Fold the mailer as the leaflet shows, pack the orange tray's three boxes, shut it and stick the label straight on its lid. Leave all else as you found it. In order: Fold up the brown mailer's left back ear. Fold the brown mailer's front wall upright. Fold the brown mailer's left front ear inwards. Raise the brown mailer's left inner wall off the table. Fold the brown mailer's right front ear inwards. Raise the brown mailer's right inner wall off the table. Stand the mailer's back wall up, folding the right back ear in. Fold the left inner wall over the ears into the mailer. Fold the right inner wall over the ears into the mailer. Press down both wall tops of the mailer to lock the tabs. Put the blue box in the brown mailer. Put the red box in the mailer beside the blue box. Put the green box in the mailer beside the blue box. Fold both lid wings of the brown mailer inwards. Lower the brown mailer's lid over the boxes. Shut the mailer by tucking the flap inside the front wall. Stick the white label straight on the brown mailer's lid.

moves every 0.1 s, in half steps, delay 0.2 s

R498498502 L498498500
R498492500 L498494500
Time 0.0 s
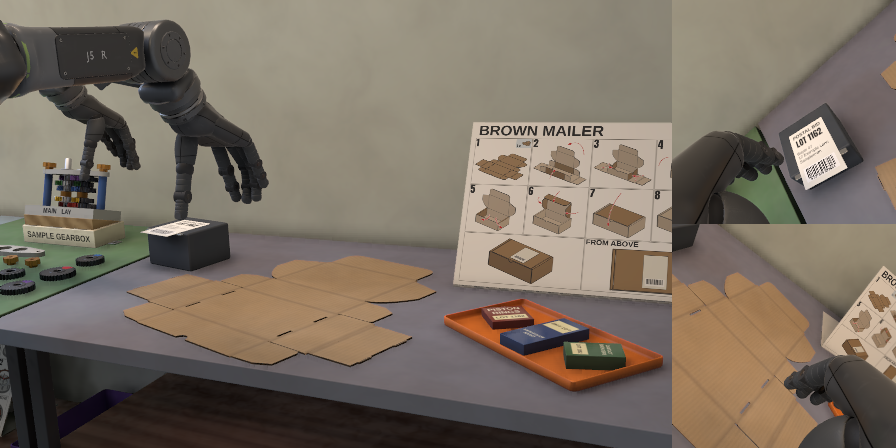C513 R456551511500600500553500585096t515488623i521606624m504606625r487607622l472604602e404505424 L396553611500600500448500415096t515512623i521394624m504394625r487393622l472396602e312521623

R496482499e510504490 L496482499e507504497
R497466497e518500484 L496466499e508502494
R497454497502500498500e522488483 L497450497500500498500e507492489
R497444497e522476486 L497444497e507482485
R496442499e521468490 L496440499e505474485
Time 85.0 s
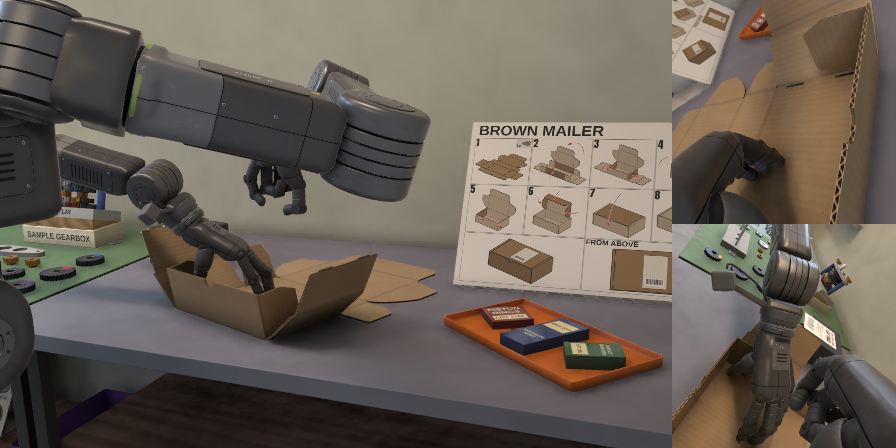C513 R474564550491599509430488570029t516517607i516577608m506544574r490540566l479539559e507527455 L451603568503600500400503509096t514514622i521397625m503392624r487393622l472396602e354534594

Li500499499m500503501
R500498498 Lt501496502
Li500498499
hold
Lt502496502i500496499
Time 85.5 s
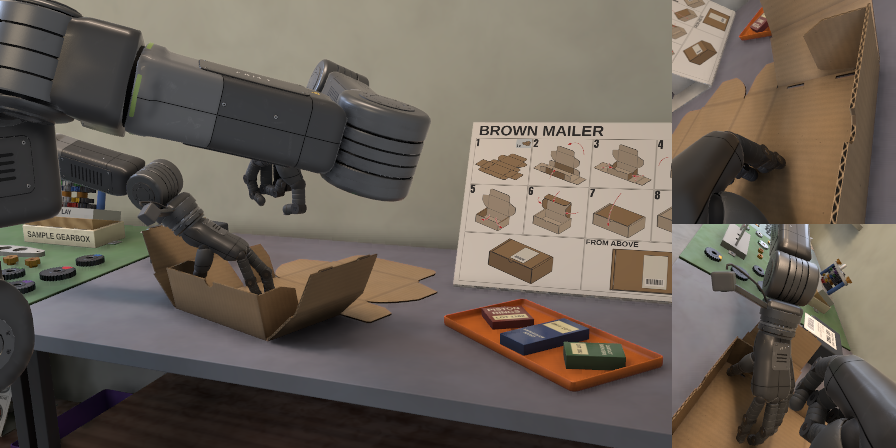C513 R473563549491599509430488570029t516517607i516577608m506544574r490540566l479539559e507527455 L451603568503600500400503509096t514515622i521399626m503392624r487393622l472396602e354534594

hold
R498500500
R490512491502510500500
R476528480505524503500
R464540469507536506500 Lm500502501
R460542466509538506500e498516436
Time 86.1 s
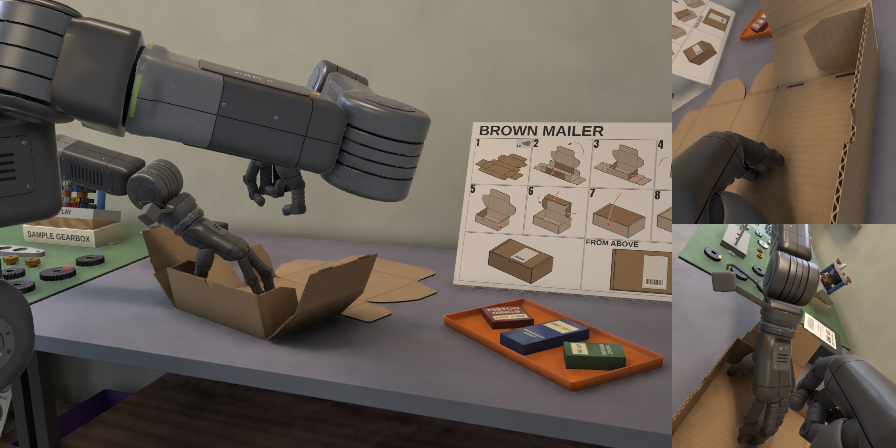C513 R473564549492599509431487572029t516517607i516577608m506544574r490540566l479539559e507527454 L451604568503600500400503509096t514515622i521396625m504392624r487393622l472396602e354534594

R460544466509538504500 Lt501494502
R460544468509538504500 Lt501492502i500501500m501503501
R462548471509538506500 Lt502492503
R465550474509536506500 Lt502491503
R478566481507534504500 Lt502490503i500500501
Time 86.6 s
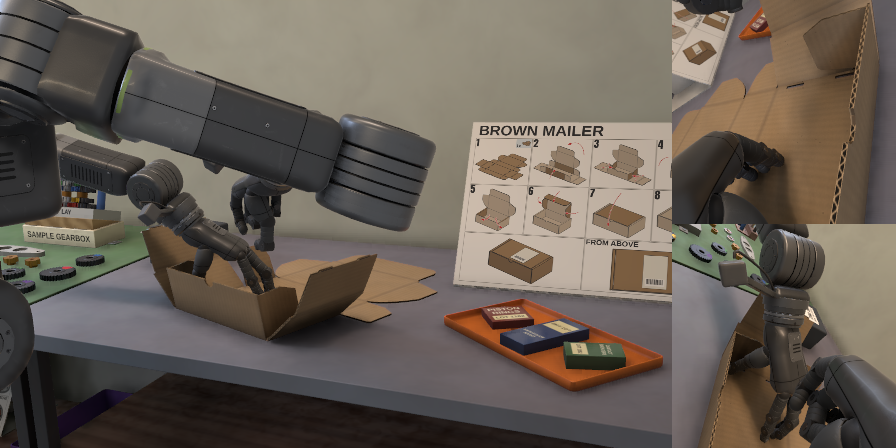C513 R464575542492598519457480588029t516517607i516577608m506544574r490540566l479539559e506533440 L451604568503600500400503509096t513515622i521396625m503392624r487393622l472396602e354534594

R494582492504532501500 Lt502491503i500499500
R510570509502522500500
R522534521 Lt502493502
R522506521 Lt502495502i500499500
R513500513
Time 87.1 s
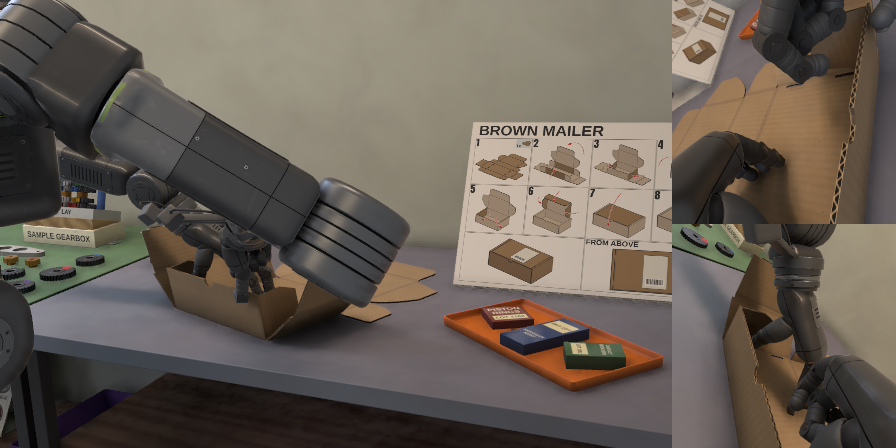C513 R460591538495597525483474595029t516517607i516577608m506544574r490540566l479539559e498547432 L451603568503600500400503509096t513514622i521397625m503391624r487393622l472396602e354534594

Lt501494502
hold
Rt500501500
hold
hold
hold
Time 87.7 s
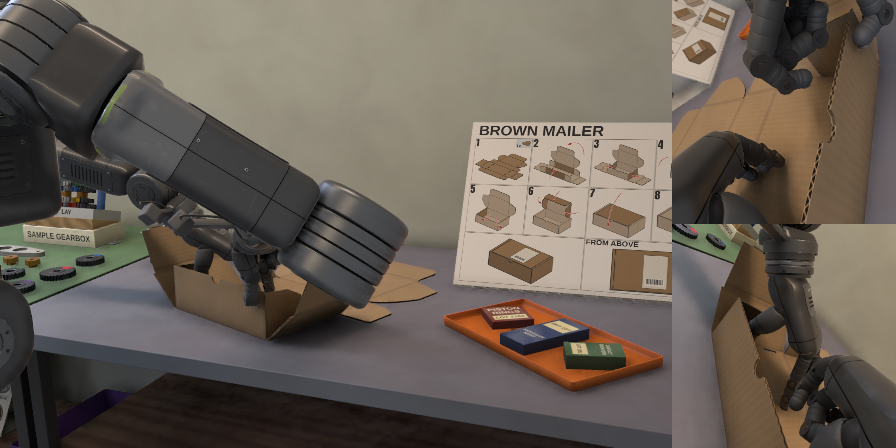C513 R462592541495597526483474595028t517517607i516577608m506544574r490540566l479539559e499547433 L451604568503600500400503509096t513514622i521397625m504392624r487393622l472396602e354534594

hold
Rt499500500
hold
R500498502
R497472497500494500500
R491436494500482500500
R497424495496472499500
R509434504495464497500
R524452512493462496500
R531460515491462496500
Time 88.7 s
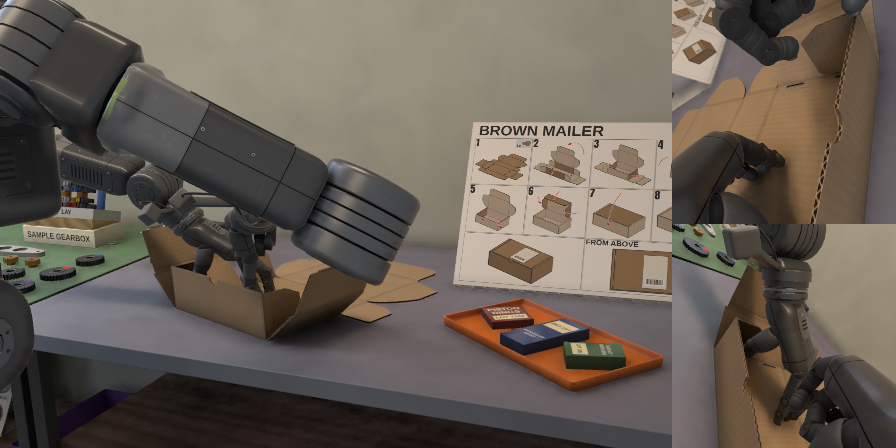C513 R461582540493597525474475593028t516517607i516577608m506544574r490540566l479539559e503540434 L451604568503600500400503509096t513514622i521397625m504392624r487393622l472396602e354534594

R533466516489462495500
R531468517491462496500
R533468518491462496500
R531468515491462496500
R522476511493472496500
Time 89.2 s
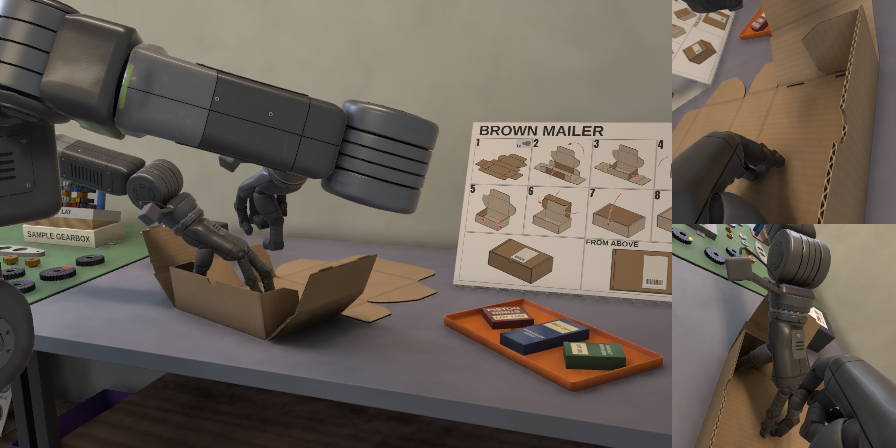C513 R468573543491599515445483582028t516517607i516577608m506544574r490540566l479539559e508528443 L451604568503600500400503509096t513515622i521397625m504392624r487393622l472396602e354534594

R509488504
R502496500
R502500498500500500500
hold
R500500500
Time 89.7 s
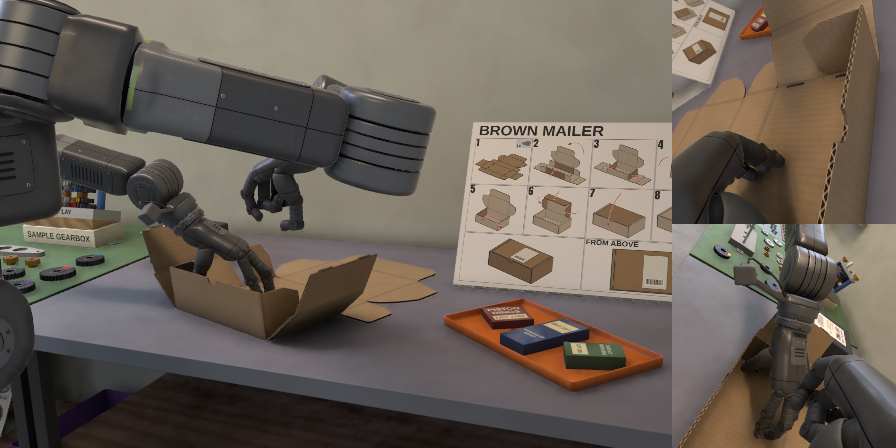C513 R473568545491599508430488570028t516517607i516577608m506544574r490540566l479539559e508525450 L451604568503600500400503509096t514515622i521397625m504392624r487393622l472396602e354534594

hold
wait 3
R537500527500506500500e500494516 L506492493499504504500t502495502m500502501r500499499l500499499
R574500552500514500500e498494534 L517472487499510504500t500503499i500490496m500494497r500491495l499492495
R599500568500518500500e495494548 L522468484500518502500t502516491i500480489m501487492r501485490l498484487
R598500565500518500500e490498551 L516476483502524502500t501523485i500478485m500478484r500479484l498483484
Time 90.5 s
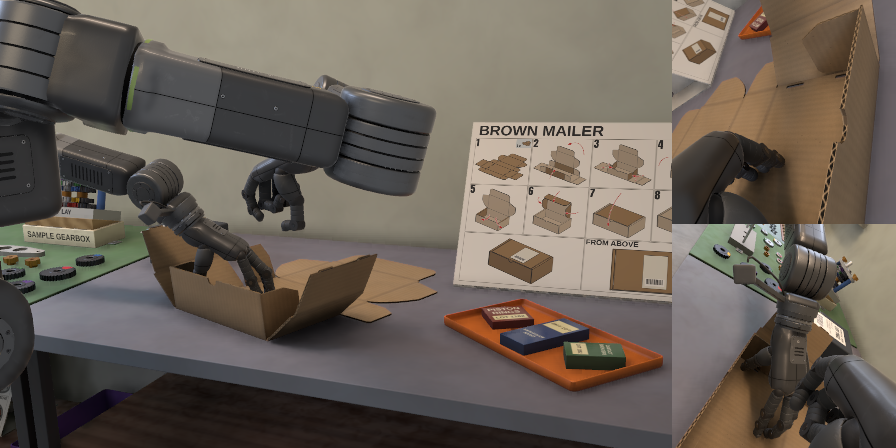C513 R474568546491599509431488571028t516517607i516577608m506544574r490540566l479539559e508525451 L451603568502600500400502510096t514514622i521397625m504392624r487393622l472396602e354534594

R592508554500516498500e489500549 L506488481502526502500t502517486i500483486r500485488
R584520537500512498500e487506540 L502492480502528502500t500508492i500490491l499494493
R573544512502508498500e490516526 L502496482500528502500t498503497i500495495r500497498
R563566492502506498500 L502498480502528502500t499501499
R553586473500504498500 L500502482502526502500
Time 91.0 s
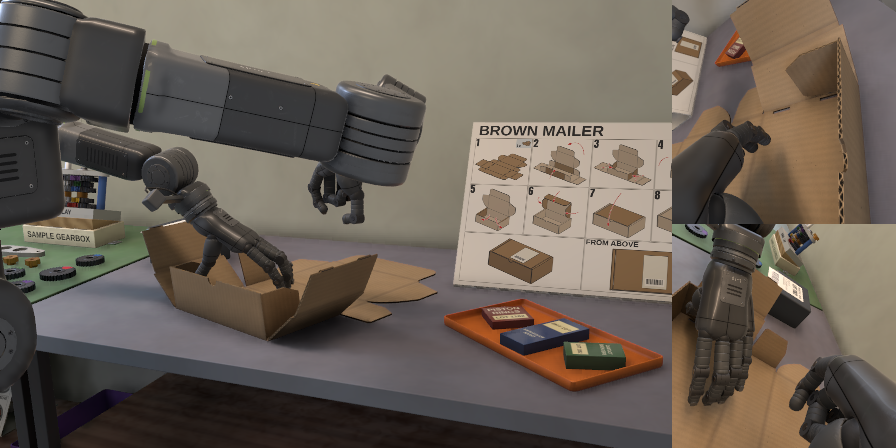C513 R498571561492599509441488580028t516517607i516577608m506544574r490540566l479539559e506525462 L455599564500600501404500528096t516535608i521372609m504370608r487370605l469376584e361529595

R543596465 L498502481502528502500
R531606462 L495506485501528504500
R520604468 L493508486502528502500
R508570481 L491510484502528502500
R502526492 L489510483500528502500
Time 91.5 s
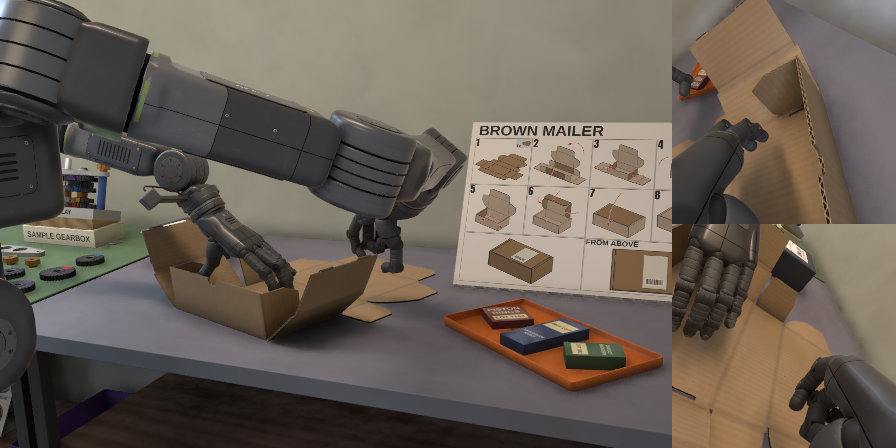C513 R512594555493599510443488581028t516517607i516577608m506544574r490540566l479539559e502536462 L455600560497600502415497552096t515536607i521370607m504370608r487369605l469375583e366528594

L489510485502528502500e515502495
L490512490502524502500
L491512494502516500500
R498498500 L490516498
L492518500
